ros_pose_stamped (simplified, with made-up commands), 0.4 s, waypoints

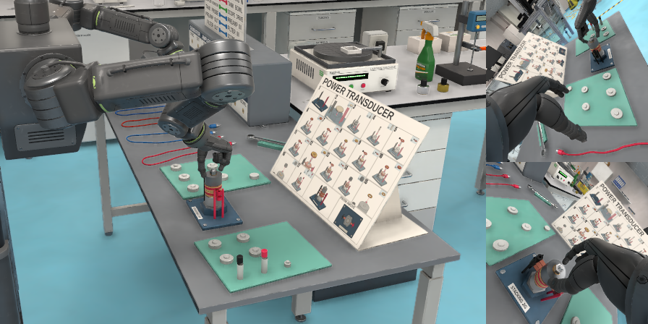R 425 -43 120, 8 2 -100, 95 31 9, 23, tips 24 12 104, 18 58 103, 6 38 53, -9 36 47, -18 35 43. L 443 259 184, 0 -1 -100, -54 84 -1, 76, tips 13 5 105, 20 -83 105, 5 -84 105, -8 -34 56, -17 -33 50. Base. Camera 9 -1325 753, 32 85 -41, 94 -35 2
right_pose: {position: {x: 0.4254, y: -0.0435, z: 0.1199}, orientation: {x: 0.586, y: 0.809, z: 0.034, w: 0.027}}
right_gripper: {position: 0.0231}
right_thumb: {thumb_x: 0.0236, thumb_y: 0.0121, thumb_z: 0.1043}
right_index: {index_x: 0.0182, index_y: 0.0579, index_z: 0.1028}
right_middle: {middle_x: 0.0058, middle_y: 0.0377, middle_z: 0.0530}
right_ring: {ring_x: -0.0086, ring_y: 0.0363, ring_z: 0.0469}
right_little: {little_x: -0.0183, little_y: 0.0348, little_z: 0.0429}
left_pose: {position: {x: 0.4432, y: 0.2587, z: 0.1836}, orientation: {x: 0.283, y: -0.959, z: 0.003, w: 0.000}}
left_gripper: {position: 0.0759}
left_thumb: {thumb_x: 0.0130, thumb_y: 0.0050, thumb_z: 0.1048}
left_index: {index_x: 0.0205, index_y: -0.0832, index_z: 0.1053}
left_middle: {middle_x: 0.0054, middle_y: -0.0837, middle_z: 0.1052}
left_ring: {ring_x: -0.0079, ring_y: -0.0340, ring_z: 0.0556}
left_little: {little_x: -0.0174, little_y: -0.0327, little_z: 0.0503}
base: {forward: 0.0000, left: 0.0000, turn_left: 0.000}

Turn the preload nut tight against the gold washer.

right_pose: {position: {x: 0.4254, y: -0.0435, z: 0.1200}, orientation: {x: 0.586, y: 0.809, z: 0.034, w: 0.027}}
right_gripper: {position: 0.0000}
right_thumb: {thumb_x: 0.0179, thumb_y: 0.0268, thumb_z: 0.1043}
right_index: {index_x: 0.0181, index_y: 0.0555, index_z: 0.1050}
right_middle: {middle_x: 0.0058, middle_y: 0.0377, middle_z: 0.0529}
right_ring: {ring_x: -0.0087, ring_y: 0.0363, ring_z: 0.0465}
right_little: {little_x: -0.0179, little_y: 0.0348, little_z: 0.0429}
left_pose: {position: {x: 0.4431, y: 0.2587, z: 0.1835}, orientation: {x: 0.283, y: -0.959, z: 0.003, w: 0.001}}
left_gripper: {position: 0.0754}
left_thumb: {thumb_x: 0.0130, thumb_y: 0.0051, thumb_z: 0.1049}
left_index: {index_x: 0.0204, index_y: -0.0834, index_z: 0.1053}
left_middle: {middle_x: 0.0054, middle_y: -0.0839, middle_z: 0.1051}
left_little: {little_x: -0.0172, little_y: -0.0327, little_z: 0.0504}
